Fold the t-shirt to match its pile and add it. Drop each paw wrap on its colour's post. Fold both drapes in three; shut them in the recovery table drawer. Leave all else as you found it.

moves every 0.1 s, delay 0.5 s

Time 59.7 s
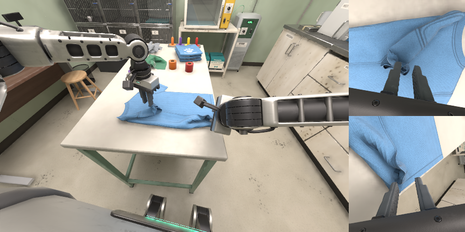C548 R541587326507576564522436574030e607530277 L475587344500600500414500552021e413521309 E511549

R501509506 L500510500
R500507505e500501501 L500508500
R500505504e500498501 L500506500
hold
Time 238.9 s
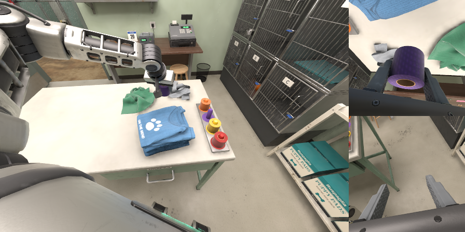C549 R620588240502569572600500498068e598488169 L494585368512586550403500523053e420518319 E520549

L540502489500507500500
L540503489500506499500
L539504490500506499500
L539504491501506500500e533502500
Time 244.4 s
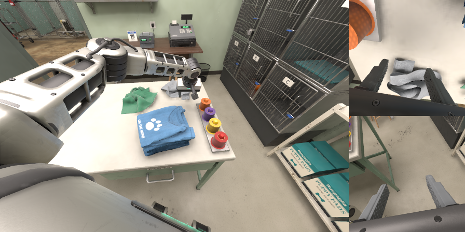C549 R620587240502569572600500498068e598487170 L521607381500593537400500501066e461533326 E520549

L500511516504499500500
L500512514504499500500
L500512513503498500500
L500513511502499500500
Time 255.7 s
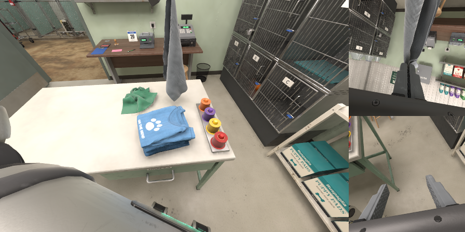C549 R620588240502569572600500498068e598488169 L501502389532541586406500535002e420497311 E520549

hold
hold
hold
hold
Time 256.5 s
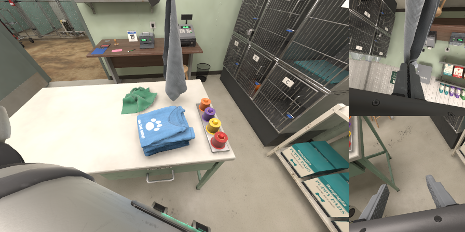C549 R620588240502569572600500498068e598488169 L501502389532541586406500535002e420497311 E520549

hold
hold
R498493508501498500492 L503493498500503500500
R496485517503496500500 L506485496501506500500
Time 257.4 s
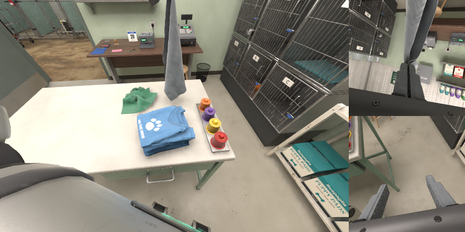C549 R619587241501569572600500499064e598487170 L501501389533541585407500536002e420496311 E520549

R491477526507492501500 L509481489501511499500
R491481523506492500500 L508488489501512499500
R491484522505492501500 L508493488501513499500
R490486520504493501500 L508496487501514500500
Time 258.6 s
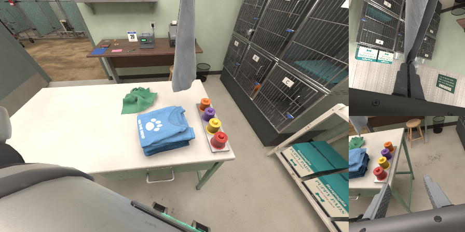C549 R608560274472551581595501532060e602482182 L512480375573536558438499578002e419497311 E520549

R485490514503494501500e506501509 L507498482499515501500
R484491513503493502500 L507499481500516501500
R484492513503493502500 L508500481500516501500
R483492512502494502500 L507500482500515501500
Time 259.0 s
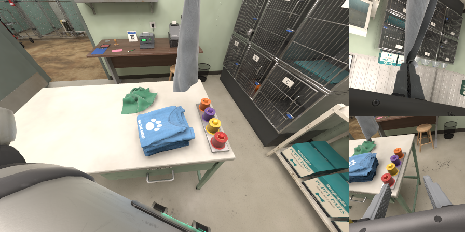C549 R602555281462547580591502542060e605483185 L516479368584537540457499590002e420500313 E520549

R482492511502494502500 L506499481500515500500
R481493510503493501500 L506499480500515500500
R482494509503493501500 L507499479500515501500
R482495507503494502500e505504509 L507500479500515501500
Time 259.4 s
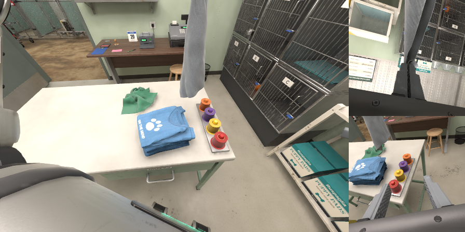C549 R596551288454544577586502551060e608483189 L519479360590538520479499598002e423501315 E520549

R481495506503494502500e505503509 L506500478500515501500
R479495505502493501500e506505508 L505500478499515501500
R479496504502493501500e507506508 L505499477499515500500
R479498502503493502500e507507508 L505500477500515500500
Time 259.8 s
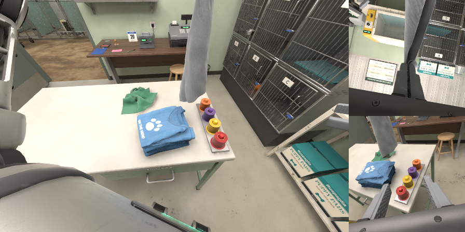C549 R588548293445540573581502559060e611486193 L521479352592539499502499600002e427503318 E520549

R480498501503494502500 L505500477500515501500
R484499500502495501500 L504500481500512501500
R489500499501496501500 L502500487500508500500e509504503
R494500499 L500500493e506504503
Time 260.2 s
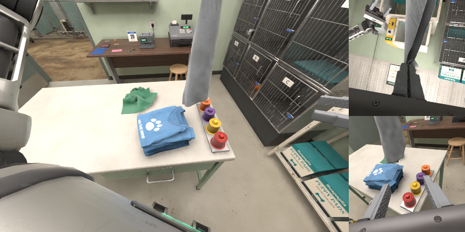C549 R579545296437536569574501567060e614487196 L524478342589540478524499597002e433503319 E520549

L500500498
hold
L500499500500500500500
hold
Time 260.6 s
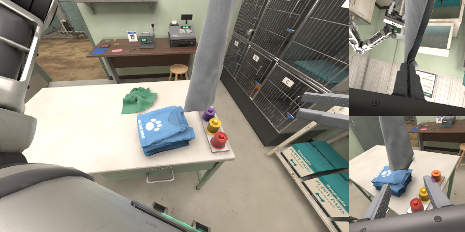C549 R571544296430532564568500574060e616490199 L526479333582541460544500590002e438503321 E520549

B500500496
B500500488
B500500484
L501500500
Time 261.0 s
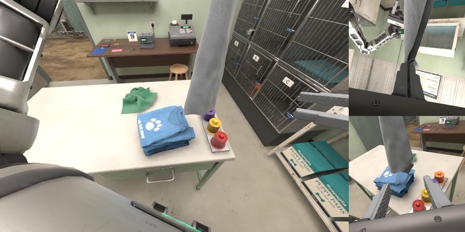C549 R569544296429531563566500575060e617490200 L526478331581541457547500588002e439504321 E520549

B500500497
B500500498
B500500496
B500500494
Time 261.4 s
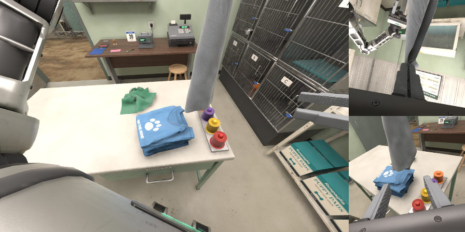C549 R569544296429531563567500575060e617490200 L526478331581540457547500588002e440504321 E520549

B500500493
B500500491
B500500490
B500500488
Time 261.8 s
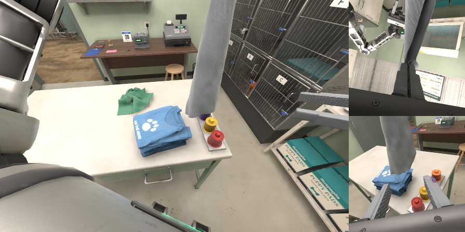C549 R569544296429531563567500575060e617490200 L526478331581541457547500588002e440504321 E520549

B500500487
B500500486
B500500485
B500500484
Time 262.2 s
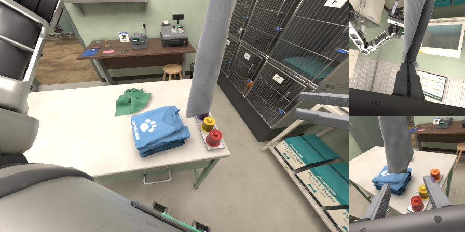C549 R569544296429531563567500575060e617490200 L526478331581541457547500588002e440504321 E520549

B500500484
B500500483
B500500483
B500500483
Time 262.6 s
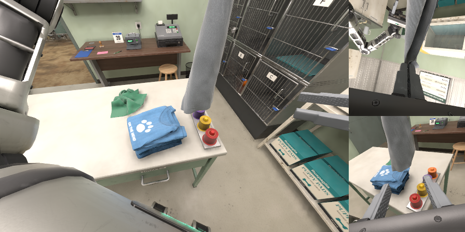C549 R569544296429531563567500575060e617490200 L526478331581541457547500588002e440504321 E520549

B500500483
B500500482
B500500483
B500500484
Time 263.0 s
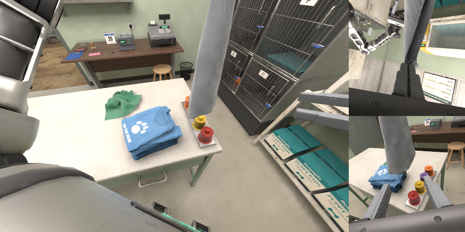C549 R569544296429531563567500575060e617490200 L526478331581541457547500588002e440504321 E520549

B500500484
B500500485
B500500486
B500500487
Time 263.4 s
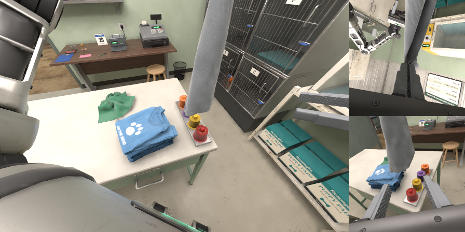C549 R569544296429531563567500575060e617490200 L526478331581541457547500588002e440504321 E520549

B500500488
B500500490
B500500491
B500500493
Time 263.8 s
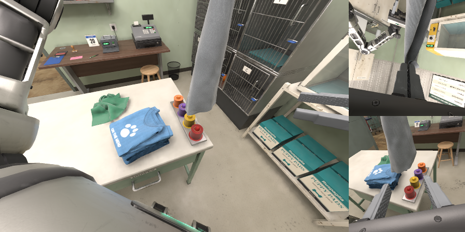C549 R569544296429531563567500575060e617490200 L526478331581541457547500588002e440504321 E520549

B500500494
B500500496
hold
hold
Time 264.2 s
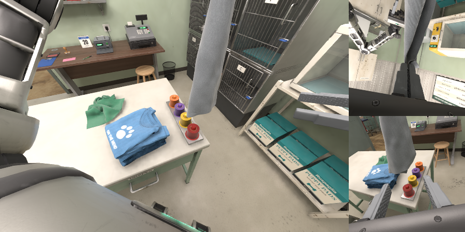C549 R569544296429531563567500575060e617490200 L526478331581541457547500588002e440504321 E520549

B500500499
hold
B500500498
B500500498
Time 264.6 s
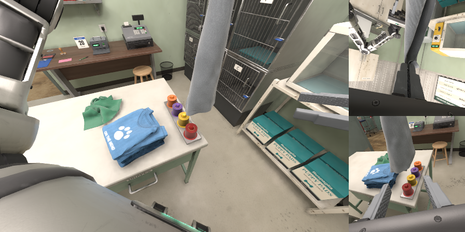C549 R569544296429531563567500575060e617490200 L526478331581541457547500588002e440504321 E520549

B500500497
B500500497
B500500496
B500500495
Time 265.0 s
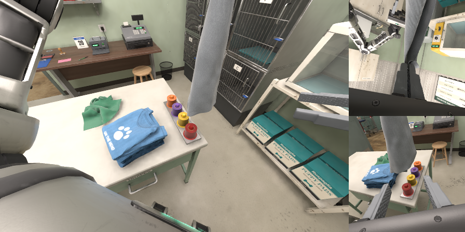C549 R569544296429531563567500575060e617490200 L526478331581541457547500588002e440504321 E520549

B500500495
B500500495
B500500494
B500500493
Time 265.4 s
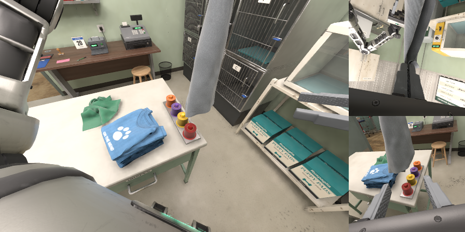C549 R569544296429531563567500575060e617490200 L526478331581541457547500588002e440504321 E520549

B500500493
B500500493
B500500493
B500500493
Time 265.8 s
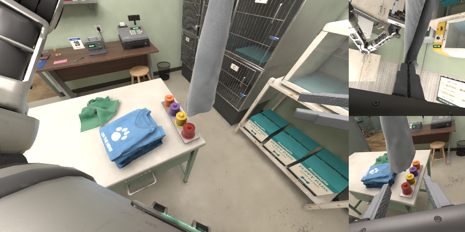C549 R569544296429531563567500575060e617490200 L526478331581541457547500588002e440504321 E520549

B500500492
B500500491
B500500491
hold
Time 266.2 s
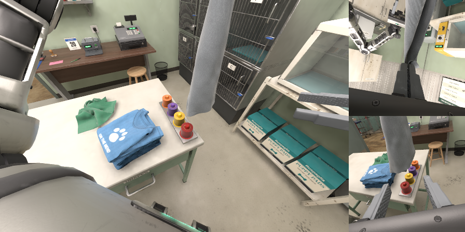C549 R569544296429531563567500575060e617490200 L526478331581541457547500588002e440504321 E520549

hold
hold
hold
hold
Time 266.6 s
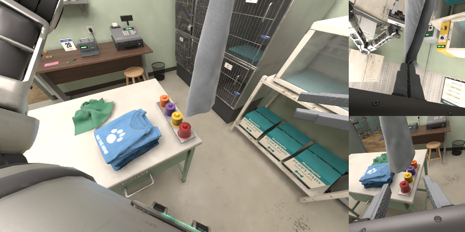C549 R569544296429531563567500575060e616490200 L526478331581541457547500588002e439504321 E520549

hold
hold
hold
hold
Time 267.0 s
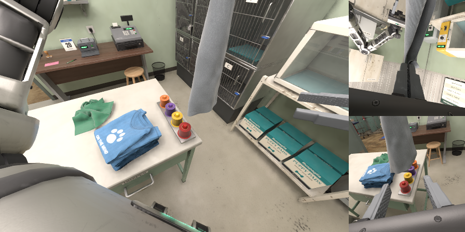C549 R569544296429531563567500575060e616490200 L526478331581541457547500588002e439504321 E520549

hold
hold
hold
hold
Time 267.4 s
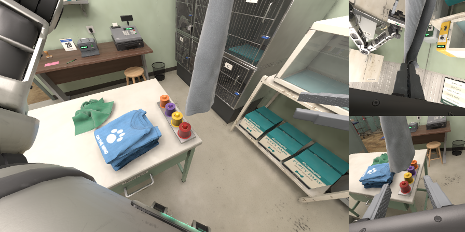C549 R569544296429531563567500575060e616490200 L526478331581541457547500588002e439504321 E520549

hold
hold
hold
hold
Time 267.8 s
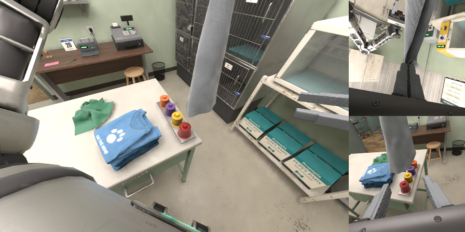C549 R569544296429531563567500575060e616490200 L526478331581541457547500588002e439504321 E520549

hold
hold
hold
B498500500
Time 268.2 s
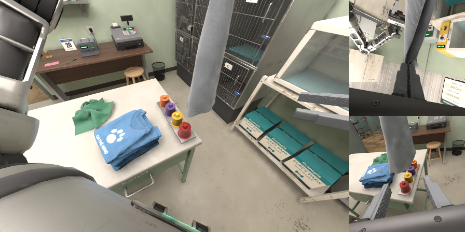C549 R569544296429531563567500575060e616490200 L526478331581541457547500588002e439504321 E520549

B490500500
B476500499
B462500499
B451500499
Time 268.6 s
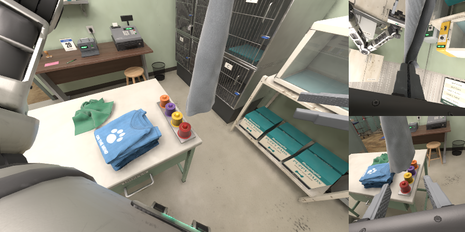C549 R569544296429531563567500575060e616490200 L526478331581541457547500588002e439504321 E520549

B445500499
B443500499
B447500499
B455500499
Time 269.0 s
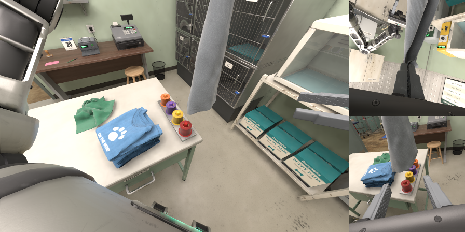C549 R569544296429531563566501575060e616490199 L526478331581540457547500588002e439504320 E520549

B466500499
B480500499
B492500499
B494500494
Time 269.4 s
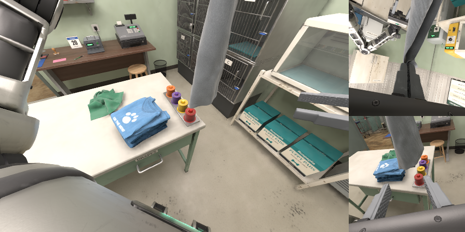C549 R569544296429531563566500575060e617490200 L526478331581541457547500588002e440504321 E520549

B486500484
B474501473
L500498495 B463501465
R500499497 B454501457
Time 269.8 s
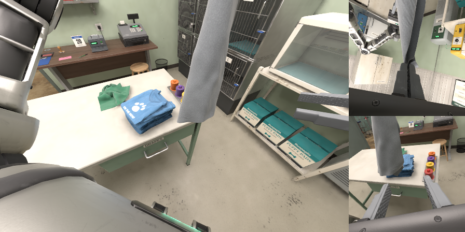C548 R569544296429531563567500575060e617490200 L526478331581541458547500589002e440504322 E520549

B446502449
L501499498 B441503442
B437504438
B434504435
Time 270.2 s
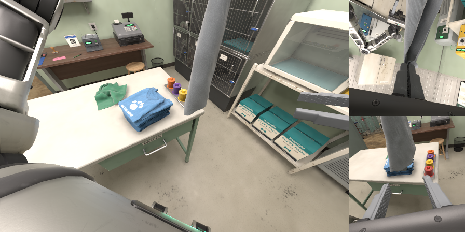C549 R569544296429531563566500575060e616490199 L526478331581540457547500588002e439504321 E520549

B432504434
B433504435
R500500500 B436504437
B440504441
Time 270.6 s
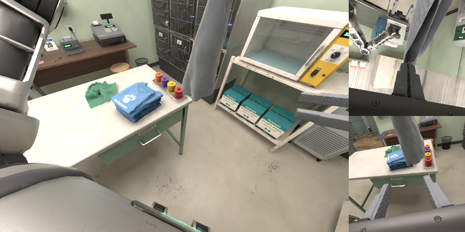C549 R570544296429531563566500575060e616490200 L526478331581541457547500588002e440504321 E520549

B445503446
B451502452
B459502460
B469501469
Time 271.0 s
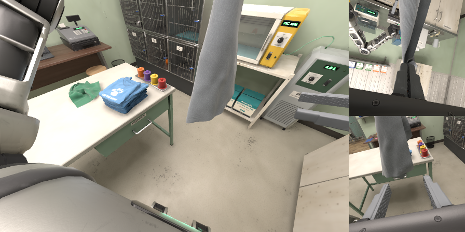C548 R569544296429531563567500575060e616490200 L527478331581541457547500588002e440504322 E520549

R499500502 L498501502 B479500479
B489500489
R499501502
R499501502
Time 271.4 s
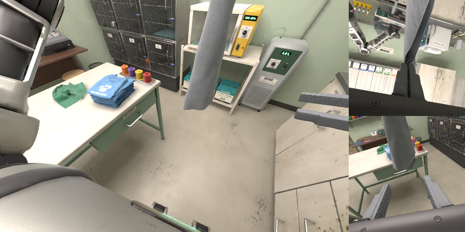C548 R570544296429531563567500575060e617490200 L527478331581541457547500588002e440504322 E520549

hold
hold
hold
hold
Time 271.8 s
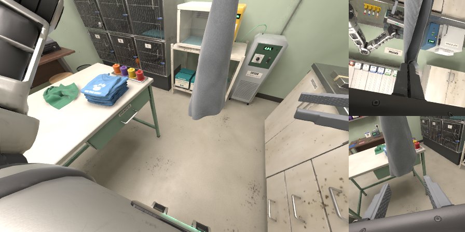C548 R570544296429531563567500575060e616490200 L526478331581541458547500588002e439504322 E520549

hold
hold
hold
hold
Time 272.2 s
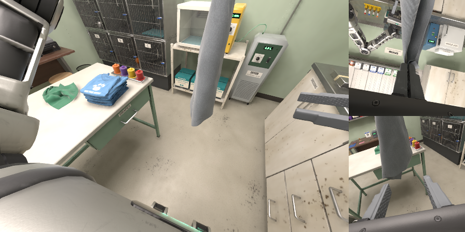C549 R569544296429531563567500575060e617490200 L526478331581541457547500588002e439504321 E520549

hold
hold
hold
hold
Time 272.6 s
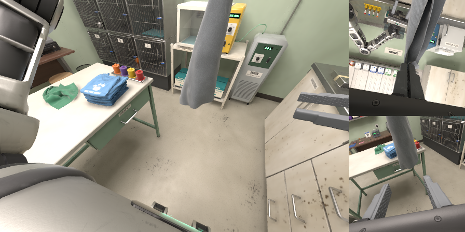C549 R569544296429531563567500575060e617490200 L526478331581541457547500588002e440504321 E520549

hold
hold
hold
hold
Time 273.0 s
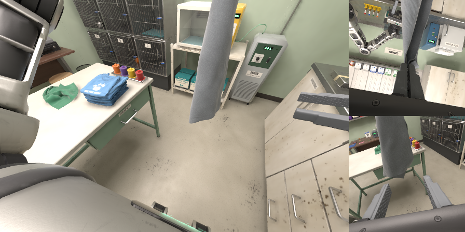C549 R569544296429531563567500575060e617490200 L526478331581541457547500588002e440504321 E520549

hold
hold
hold
hold
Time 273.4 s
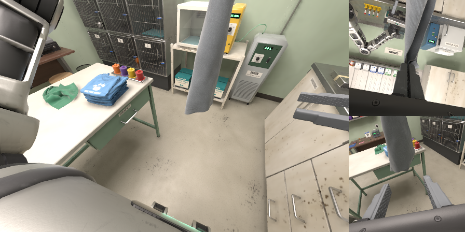C549 R569544296429531563567500575060e617490200 L526478331581541457547500588002e440504321 E520549

hold
hold
hold
hold
